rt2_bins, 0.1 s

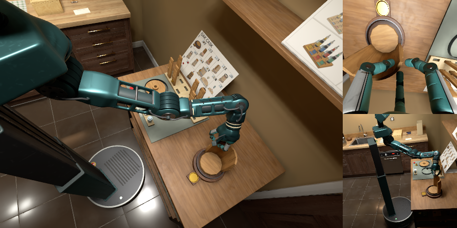R 454 -446 202, 2 3 -100, 64 77 4, 28, tips 0 -23 153, 19 11 153, -19 11 152. Base. Camera 34 -405 925, 43 26 -86, 68 -72 12

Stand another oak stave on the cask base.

0 129 130 136 128 128 128 201 128 128 128 128 128 128 128 128 128 128 128 128
